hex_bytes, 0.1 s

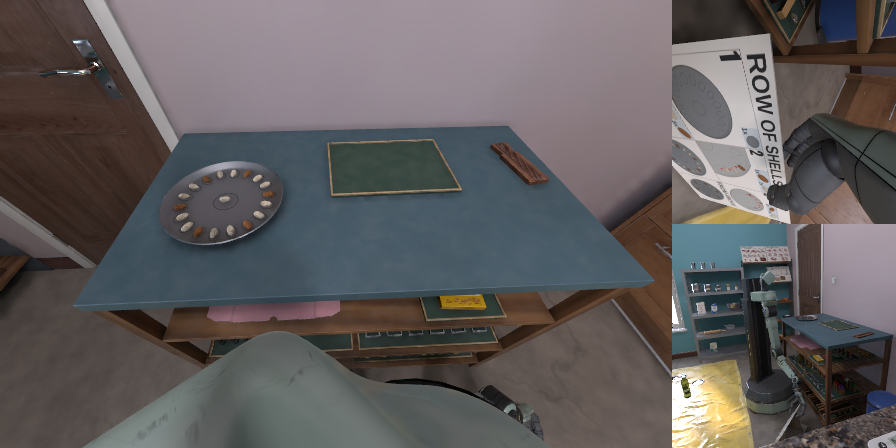R 570 1006 -17, 40 56 -73, 59 45 67, 41, tips 20 26 149, 27 86 150, 5 86 150, -16 87 146. Base. Camera 1272, 0 76 65, 100 0 0

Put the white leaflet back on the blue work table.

8007FE86D800800800B8F800800800800800800800800800800800800800800800
